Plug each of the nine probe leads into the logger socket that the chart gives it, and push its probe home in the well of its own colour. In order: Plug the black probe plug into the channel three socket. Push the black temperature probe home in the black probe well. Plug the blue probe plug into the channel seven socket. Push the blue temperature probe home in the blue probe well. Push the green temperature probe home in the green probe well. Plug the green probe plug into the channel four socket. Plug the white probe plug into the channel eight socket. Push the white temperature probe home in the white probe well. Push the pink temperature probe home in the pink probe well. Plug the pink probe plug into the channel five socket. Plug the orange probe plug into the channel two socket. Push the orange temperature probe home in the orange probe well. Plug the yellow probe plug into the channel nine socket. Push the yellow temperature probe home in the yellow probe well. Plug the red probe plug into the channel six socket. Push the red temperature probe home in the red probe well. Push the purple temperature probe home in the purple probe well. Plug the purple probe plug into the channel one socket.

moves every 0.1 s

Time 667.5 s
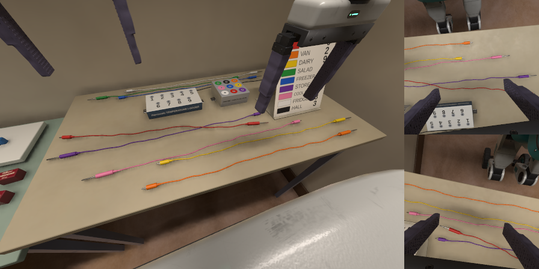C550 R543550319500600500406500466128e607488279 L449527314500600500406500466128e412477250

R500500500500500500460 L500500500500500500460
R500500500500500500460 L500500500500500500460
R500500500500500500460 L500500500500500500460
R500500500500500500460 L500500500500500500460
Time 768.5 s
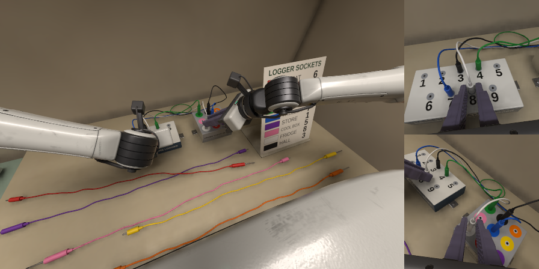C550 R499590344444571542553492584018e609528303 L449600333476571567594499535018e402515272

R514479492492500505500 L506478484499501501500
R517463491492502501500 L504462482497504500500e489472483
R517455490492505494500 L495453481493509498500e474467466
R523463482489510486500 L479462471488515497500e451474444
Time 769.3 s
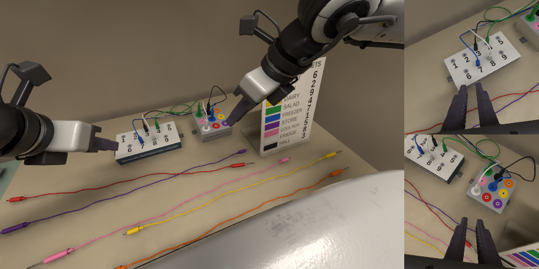C550 R517570322478595524574500567018e608513300 L430577305502588548600500496018e372506231

R505514477493506492500 L447496458488515501500e474531430
R502511490497503497500 L445496461490513501500e484534437
R501504498499501499500 L443497464491511502500e491533445
R500501500 L440497466492509502500e497531454
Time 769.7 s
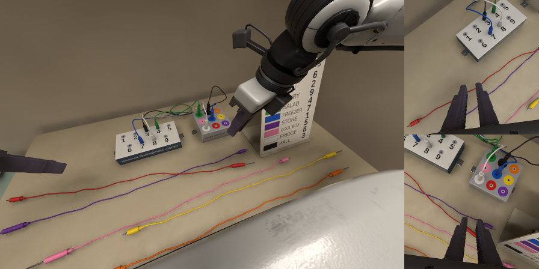C550 R518573318483596520577500564018e604511302 L409575290508593536598500479018e364520202

L439497468493508502500
L441499470493507502500
L445502473494506503500
L460509481495504502500
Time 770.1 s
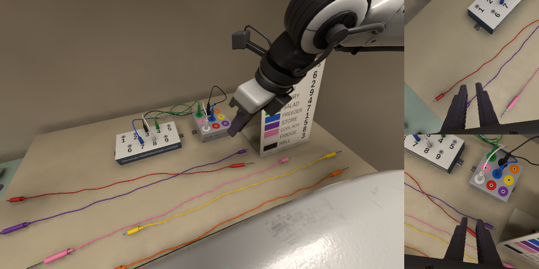C550 R518574318483596520577500564018e604511303 L383575277510596527594500467018e365532188

L475514488497502502500
L488511494
L495504498499500501500
hold
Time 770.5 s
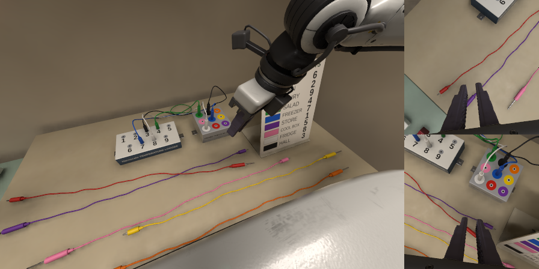C550 R518574318483596520577500564018e604511303 L378578274509596525594500466018e366534186

hold
B499500500
B491500500
B477500500
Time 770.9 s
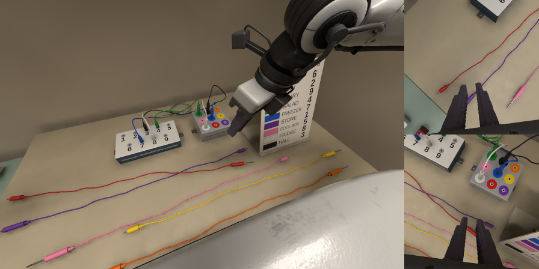C550 R518574318483597520577500564018e604511303 L378579274509597524594500466018e366534186

R501499498500500500500 B462500500
B451500500
B446500500
B448500499
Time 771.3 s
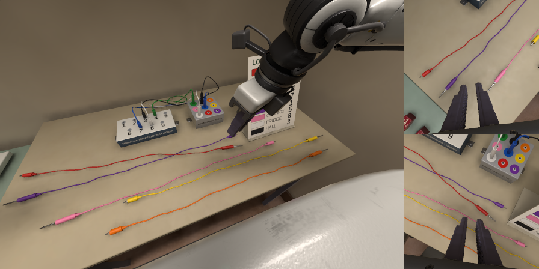C550 R518574318483597520577500564018e604511303 L378578274509597524594500466018e366534186

B455500499
B467500500
B483500500
hold
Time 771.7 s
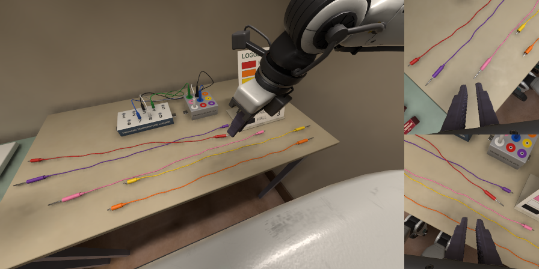C550 R518573318483596520577500564018e604511303 L378578275509596525594501466018e366534186

hold
hold
hold
hold
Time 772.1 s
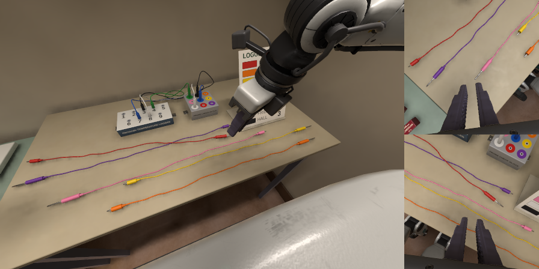C550 R518574318483597520577500564018e604511303 L378578274509597524594500466018e366534186

hold
R500499499499499500503 L501500499499501500503
R503496495497494497500 L506500494496505502500
R507493492494488494500 L512500490491510504500
R514494496491481490500 L521501489486516507500
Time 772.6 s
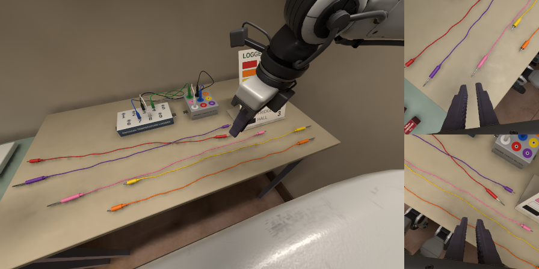C550 R519572316486598514570500571018e604510303 L381578272508598517591500459020e365532189

R520497501489476486500 L527502491483520509500
R527500506489474484500 L526503496483522512500
R532500509491473483500 L521504500483522514500
R538500513493473482500e490496506 L516504507484522515500e509466558
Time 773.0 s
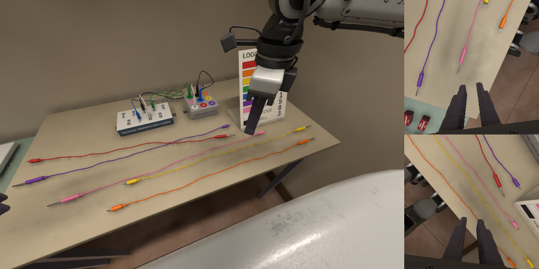C550 R530571318507600497539500592021e599510306 L391580270491599492573501432021e364519208

R540500518495473481500e490494505 L512504514486522515500
R540501525497473480500e490488502 L508507522488522516500
R539503531499474480500e489484500 L505514526490521516500
R535506539501475481500e489491503 L503526524493516513500
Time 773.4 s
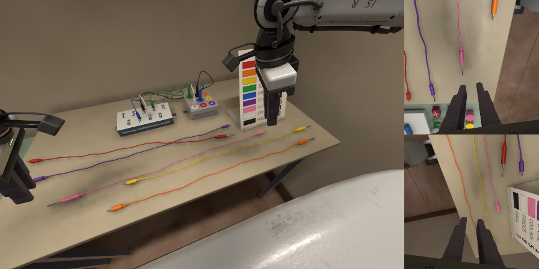C550 R548572329536593500500500600021e595506307 L395583278463591480547500412021e373508235

R530511544502475482500e490498506 L502535519496510509500
R523520545503477484500 L501536510499505504500
R516529541504481487500 L500529503
R508539527504488492500 L500516500
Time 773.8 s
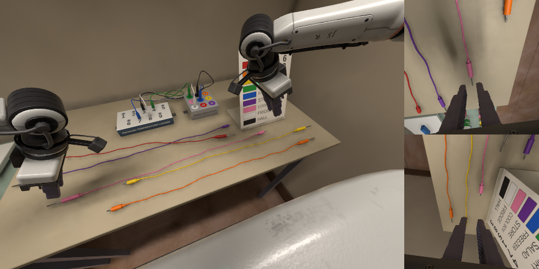C550 R558580347555582518467501594021e591507311 L396597284453586481538500408021e377513247

R503545512503494497500
R500542504
R499532501
R499518500
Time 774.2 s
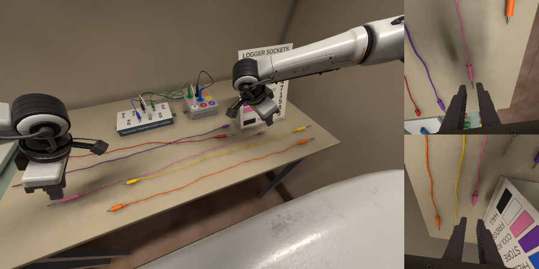C550 R559597351556580523462500593021e588514315 L396599284454587481538500408021e377514247

hold
hold
hold
hold
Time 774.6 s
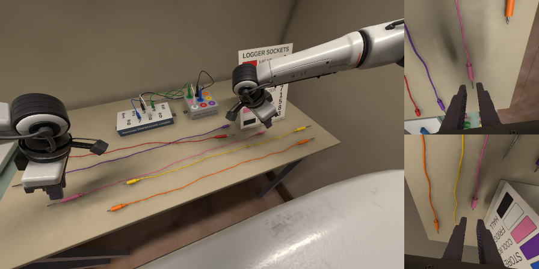C550 R559598350556580523462500593021e588515315 L396599284454587481538500408021e377514247

hold
R499500500
hold
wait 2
R499509500501500495500 L502509501498501504500
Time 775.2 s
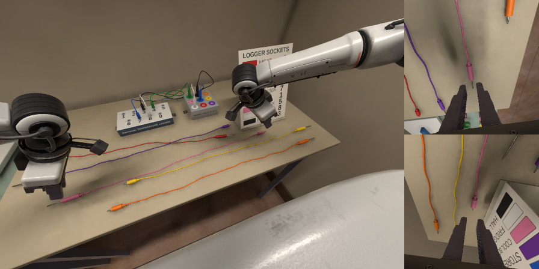C550 R559598351556580523462500593021e588515316 L396599284454587481538500408021e377514247

R498518500503500491500 L503518501496501509500
R498523501503499491500 L502523501496500509500
R499522500503499493500 L501523501497500507500
R500520499502500496500 L501520499
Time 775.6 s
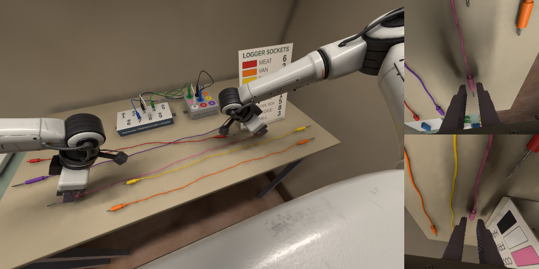C550 R558608350566571527462500592021e578520321 L397609284443579476538500407021e383519258

R500516500 L501516500
R500509500 L500509500
R500503500 L500503500
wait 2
R500501500500500500479 L500502500500500500479
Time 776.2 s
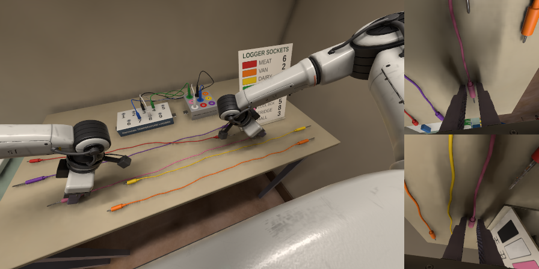C550 R558611351566570527462500592021e576522322 L397612284443579477538500407021e384521259

hold
hold
hold
hold
hold
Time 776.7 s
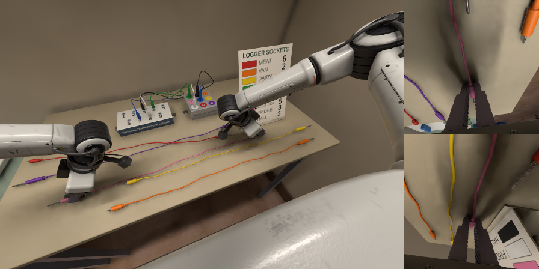C550 R558611350566570527462500592011e575522322 L397612284442578477538500407012e384521260

hold
hold
R498487499499501502500 L501488501500500498500
R496470496499502503500 L503473502501500497500
R494452492499504505500 L507456502502499496500e496474486
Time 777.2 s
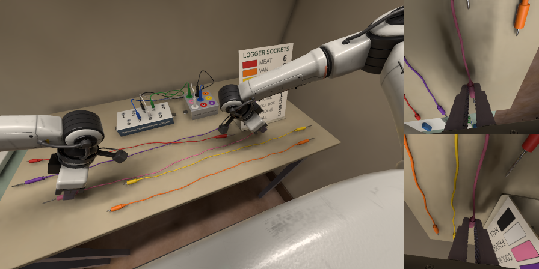C550 R557603349564573525464500593011e578519321 L398604284445581478538500407012e383518257

R492442489498505506500 L510445503502499495500e497470483
R487438486497507508500 L513441509503499492500e497471481
R482439484496509509500e506470485 L516443513504498489500e501469481
R472443482496511513500e498468487 L522448522506496484500e504471484
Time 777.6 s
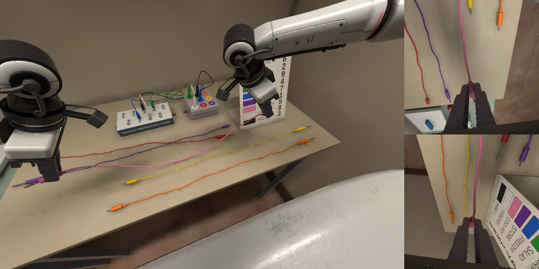C550 R550576343555582515474500597011e584506314 L404579289458589482540500408012e382505249

R461450481496514516500e495478491 L529456532509496479500e502482489
R449462482496516520500e490487498 L534470542512496475500
R438475486497518524500e487492501 L537482550513495473500
R430487494499519525500e485496504 L537488556514495473500
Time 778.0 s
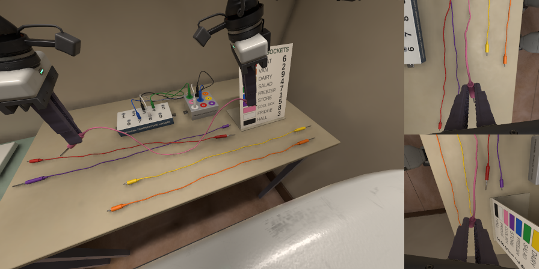C550 R527561336528596500499500600011e580499312 L419566308495600496547499411012e382501247

R427497501501520526500e484501506 L537492558515495473500e495522510
R426501510503520526500e485503507 L534494558516495474500e494525510
R427502519505519525500 L528498554515495476500e495524508
R430502527507518524500 L519506540511496482500
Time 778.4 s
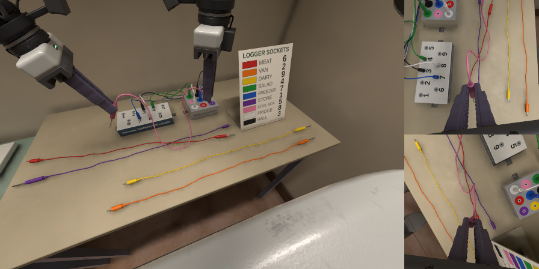C550 R495561341492600502528500596011e572499315 L433564332530594518552499415012e381510252

R433502534509518523500 L510513523507497490500
R437501541510518522500 L504511510504499496500
R441502546511518522500 L501505502501500499500
R445502551513517521500e480507507
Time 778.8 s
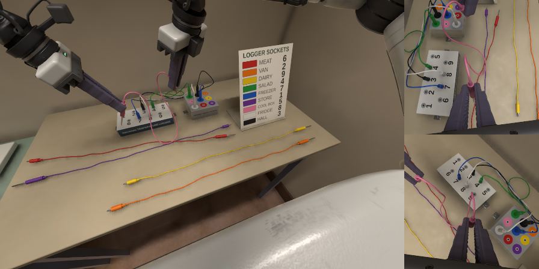C550 R469561358465591521553501585011e564503319 L434567336536591523554500416012e380515252

R450503554514517519500e477506506
R456508555514516517500e475509506
R462517552514514515500
R474532539511510511500
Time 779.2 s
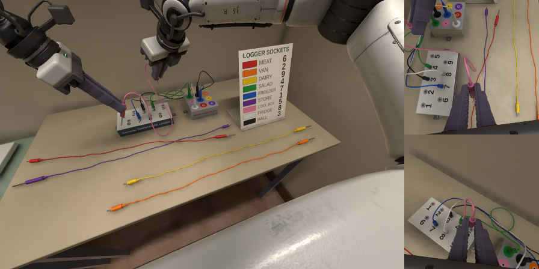C550 R450566380453575546570500571011e553507321 L434567336535591522554500416012e380515252

R485545524507506506500
R494551512504503503500
R498551504
R500544501
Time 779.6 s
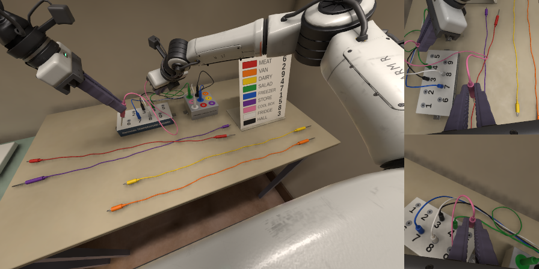C550 R448584385452571551573500568011e548517324 L434567336535591522553500416012e380515252

R501534500e495514503
R501519500
hold
hold
hold
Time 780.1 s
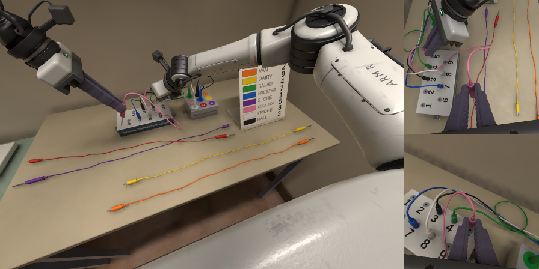C550 R448593385452571551573500568011e547521325 L434567336535591522553500415012e380515252

R500504500
R500508500501500500500
R500510500
R500509500
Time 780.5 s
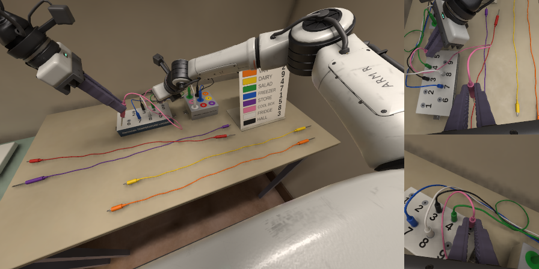C550 R448596385452571552573500568011e546522325 L434568336535591522553500416012e380515252

R501509501
R501509501
R501508500 L500500501
hold
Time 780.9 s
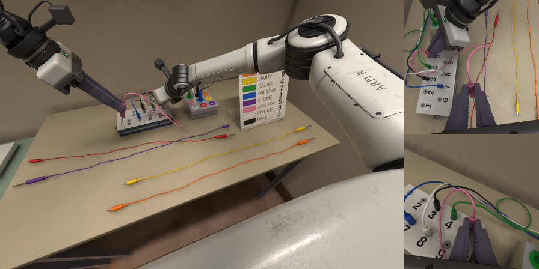C550 R448598385451570552573500569009e546524325 L434567336535591522553500416012e380515252

R501503499
hold
R501503499
R502509499
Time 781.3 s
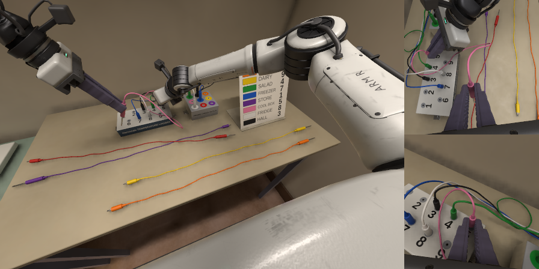C550 R448599385451570552573499568011e546524325 L434567336535591522553500416012e380515252

R502516498
R503518498
R503521497 L500501501
hold
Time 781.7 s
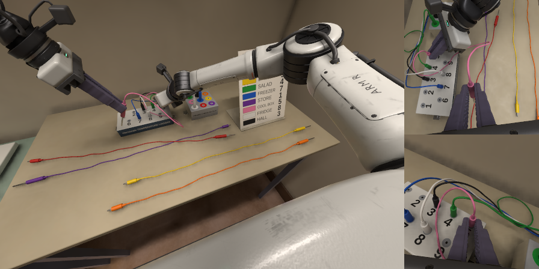C550 R448601385450568553573500568012e547527326 L434567336535591522553500415012e380515253

R502515498
R501507499e495496499
R500499500
R500497500
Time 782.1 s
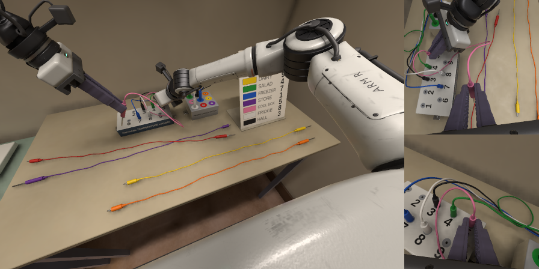C550 R448601385452570552573500568012e546525325 L434568336535591522553500416012e380515252

hold
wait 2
R500498500500500500510
R500500500500500500506
hold
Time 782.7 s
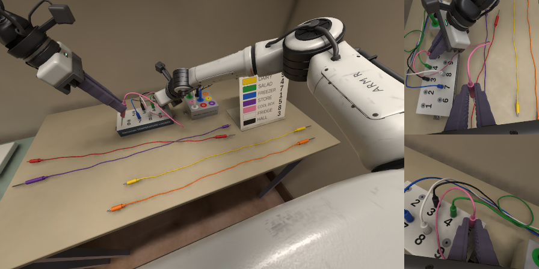C550 R448601385452571552573500568012e546525325 L434567336535591522553500416012e380515252

R500499500
R500496500
R500494500
hold
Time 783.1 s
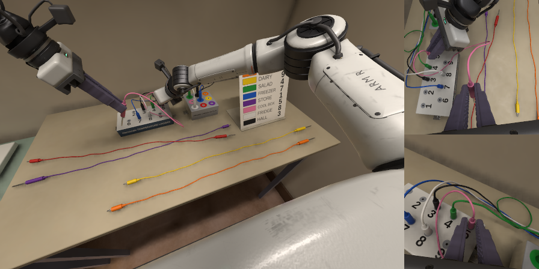C550 R448599385452571552573500568018e546524325 L434567336535591522553500415012e380515252

hold
hold
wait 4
R500501499500500500482
hold
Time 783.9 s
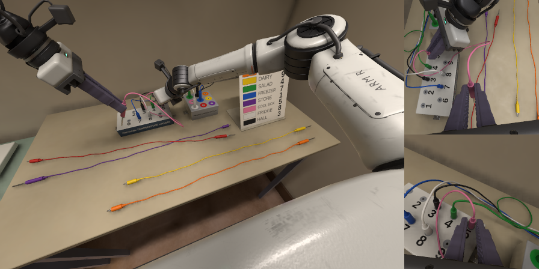C550 R448599385452571552573500568018e546524325 L434567336535591522553500416012e380515252

hold
hold
hold
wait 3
R501507500
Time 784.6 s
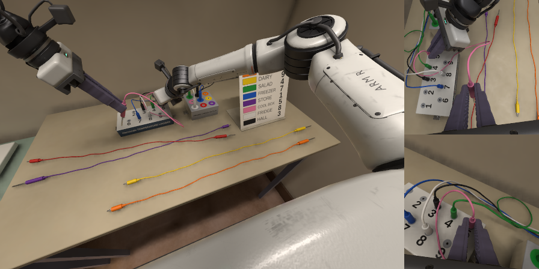C550 R448599385452571552573500568012e546524325 L434567336535591522553500416012e380515252

R502514499501500500500
R502518498
R503520497
R503521497
